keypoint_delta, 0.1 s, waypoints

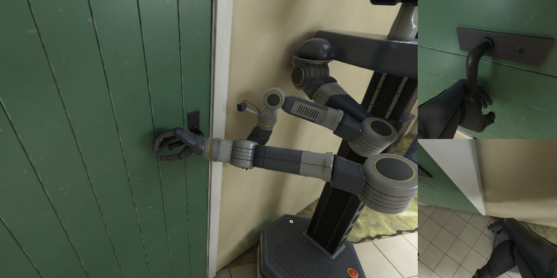R 159 491 625, -7 71 -71, -27 67 69, 96, tips 15 -12 123, 21 106 124, 4 106 125, -13 107 122, -28 104 102. L -129 384 534, -86 50 -14, 46 61 -65, 14, tips 15 -34 124, 21 -62 125, 4 -63 125, -12 -61 122, -28 -63 109. Camera 1380, 1 53 85, 100 -2 0

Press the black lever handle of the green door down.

R500500499499501500500501501 L499503499493491509505507492t501488496i500507498m500505499r500500500l500500500
